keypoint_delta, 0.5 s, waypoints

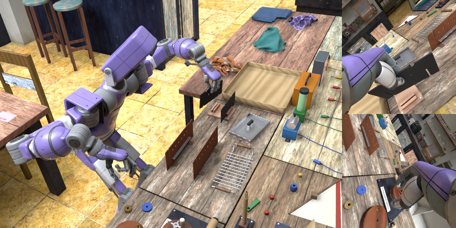R -246 910 866, 16 95 -28, 98 -11 17, 42, tips 15 18 125, 24 75 126, 6 75 125, -10 40 66. L 143 974 1498, 1 100 -2, -75 2 66, 0, tips 15 -38 124, 24 -50 125, 8 -50 125, -10 -36 63. Base. Camera 1153, -5 60 80, 100 8 0

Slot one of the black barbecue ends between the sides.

R500500500495501499504500501t500499500i501500499m500500500r500500500 L459467409506500499496500491t503476490i496513494m497512493r500500500 B500500500
